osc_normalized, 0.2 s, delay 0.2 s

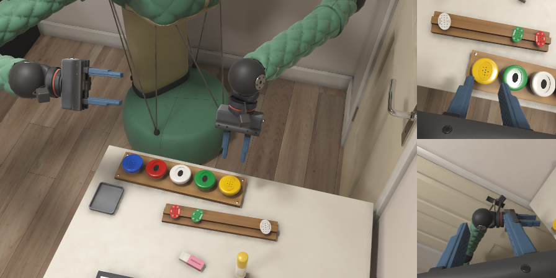R 637 -531 332, 71 70 5, 46 -42 -78, 50. L 813 -324 121, 28 -34 -90, -77 -64 0, 36. Camera 1370 -811 1101, -51 37 -78, 58 81 1

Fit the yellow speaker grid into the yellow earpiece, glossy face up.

done
